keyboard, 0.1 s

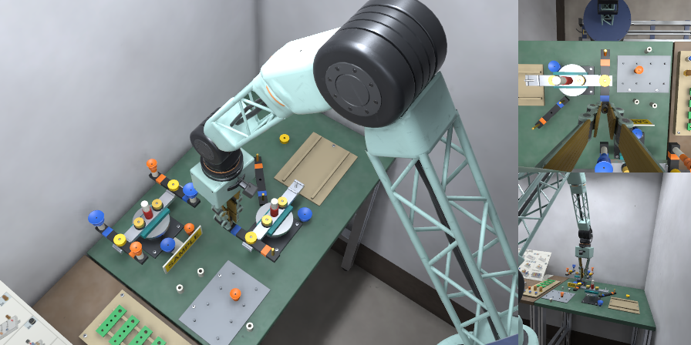R -92 1165 631, 0 100 1, -70 0 -72, 15. Base. Camera 1312, -1 84 55, 100 1 0

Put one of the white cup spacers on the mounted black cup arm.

> f3 x8
